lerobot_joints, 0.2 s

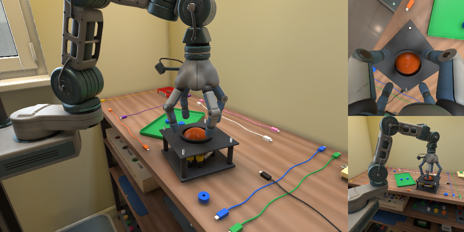R joints 36 19 13 98 1 69 -45, 411 -403 122, 0 0 -100, 99 -17 0, 101, tips 0 -60 157, 60 0 157, 0 60 157, -60 0 157. Torso joints 572. Base. Camera 95 -787 345, 50 78 -38, 83 -55 -3
{"j1.pos": 35.8, "j2.pos": 18.7, "j3.pos": 13.1, "j4.pos": 97.6, "j5.pos": 0.5, "j6.pos": 69.4, "j7.pos": -45.3, "grip.pos": 63, "thumb_x.pos": 0.0, "thumb_y.pos": -60.3, "thumb_z.pos": 157.1, "index_x.pos": 60.5, "index_y.pos": 0.0, "index_z.pos": 157.2, "middle_x.pos": 0.0, "middle_y.pos": 60.2, "middle_z.pos": 157.1, "ring_x.pos": -60.1, "ring_y.pos": 0.0, "ring_z.pos": 157.4, "t1.pos": 572.3, "forward.pos": 0.0, "left.pos": 0.0, "turn_left.pos": 0.0}

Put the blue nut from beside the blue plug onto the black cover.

{"j1.pos": 37.0, "j2.pos": 18.1, "j3.pos": 13.1, "j4.pos": 96.3, "j5.pos": 0.6, "j6.pos": 70.6, "j7.pos": -48.9, "grip.pos": 64, "thumb_x.pos": 0.0, "thumb_y.pos": -60.2, "thumb_z.pos": 157.0, "index_x.pos": 61.5, "index_y.pos": 0.0, "index_z.pos": 157.2, "middle_x.pos": 0.0, "middle_y.pos": 60.6, "middle_z.pos": 157.1, "ring_x.pos": -61.2, "ring_y.pos": 0.0, "ring_z.pos": 157.4, "t1.pos": 572.3, "forward.pos": 0.0, "left.pos": 0.0, "turn_left.pos": 0.0}
